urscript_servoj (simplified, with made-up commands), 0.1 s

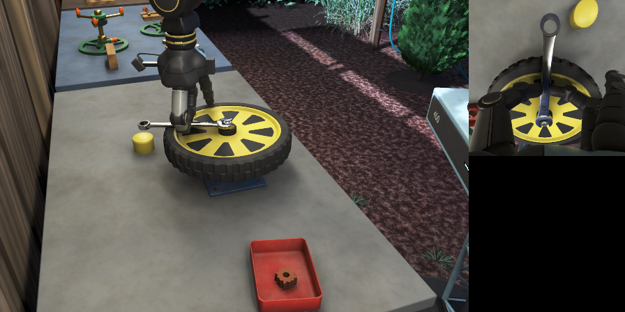R joints -15 33 -22 106 16 45 74, 699 -25 121, -1 0 -100, 1 -100 0, 10, tips 0 -19 157, 30 112 167, 0 13 159, -30 116 164. Torso joints 500. Camera 497 767 563, 10 -83 -54, -99 -12 0
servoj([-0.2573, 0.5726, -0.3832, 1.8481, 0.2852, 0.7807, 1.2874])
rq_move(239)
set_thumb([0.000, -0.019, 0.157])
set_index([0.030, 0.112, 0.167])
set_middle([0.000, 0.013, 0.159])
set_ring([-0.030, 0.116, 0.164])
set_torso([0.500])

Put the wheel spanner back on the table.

servoj([-0.2561, 0.5705, -0.3825, 1.8484, 0.2866, 0.7817, 1.2857])
rq_move(255)
set_thumb([0.000, -0.017, 0.156])
set_index([0.030, 0.110, 0.168])
set_middle([0.000, 0.010, 0.158])
set_ring([-0.030, 0.112, 0.167])
